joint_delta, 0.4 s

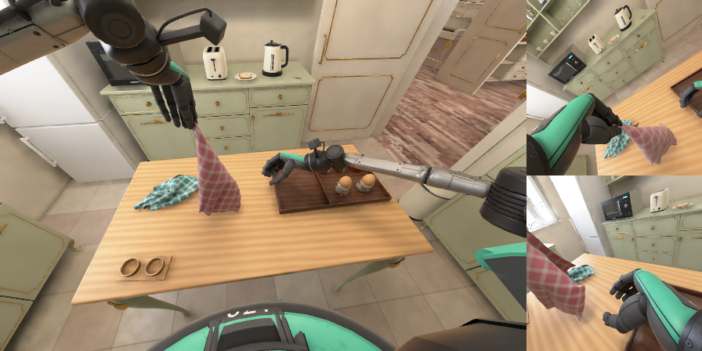R joints 62 56 -85 93 133 -25 -6, 487 -89 118, -24 75 -61, 95 30 -1, 34, tips 15 22 125, 21 72 125, 4 71 126, -13 72 122, -28 74 109. L joints 96 44 -73 117 66 -96 70, 460 99 359, -1 0 -100, -100 -4 1, 0, tips 15 -43 125, 22 -53 126, 3 -48 125, -13 -47 122, -28 -49 110. Torso joints 368. Base. Head -8 46. Camera 91 -11 565, 67 -10 -74, -14 -99 0

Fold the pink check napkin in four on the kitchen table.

R500500500500500500500501t500500500i500499500m500500500r500500500l500500500 L473547537501555598309501t503479491i497515494m502505497r500500500l500500500 B500500500
